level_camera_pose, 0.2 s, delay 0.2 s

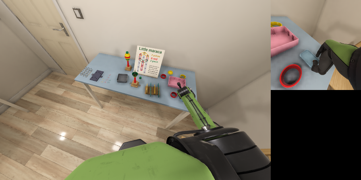R 422 686 391, -2 98 21, 100 0 6, 7, tips 18 31 106, 18 63 108, 7 43 74, -10 40 66. Base. Head -12 55. Camera 713, 0 82 57, 100 0 0
R605671348498598521600500506007t500500500i500500500m500500500r500500500 B500500500 E500500

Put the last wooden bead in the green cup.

R606677348496598520598500520007i500499500r500500499
